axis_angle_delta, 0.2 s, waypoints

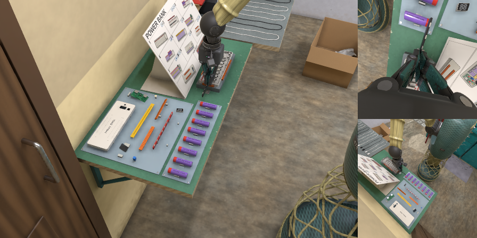R 648 -324 72, 1 0 -100, 96 -28 0, 3. Camera 650 665 926, 8 -67 -74, -100 -9 -3

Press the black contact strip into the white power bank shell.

position: -2.4 -4.7 0.0; rotation: -0.67 0.27 0.69 0.7; gripper: 0.0
